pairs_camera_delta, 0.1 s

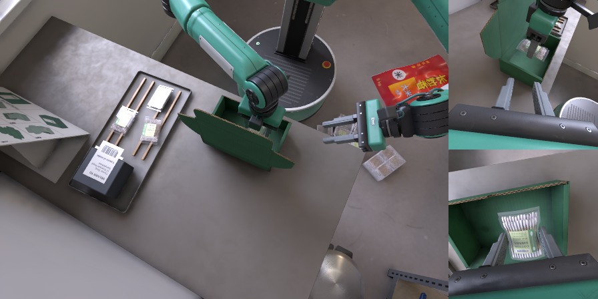R 97 -61 764, 3 35 93, 90 40 -18, 53. L 265 -43 672, -77 12 63, 9 -95 30, 33. Base. Camera 1588, -7 -31 -95

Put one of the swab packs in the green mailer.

R: position x=+4 y=+6 z=+4 rotation rx=-0.4 ry=+0.1 rz=+0.0 grip=-1 | L: position x=-1 y=+0 z=+0 rotation rx=+0.0 ry=+0.1 rz=+0.0 | base forward=+0 left=+0 turn_left=+0.0
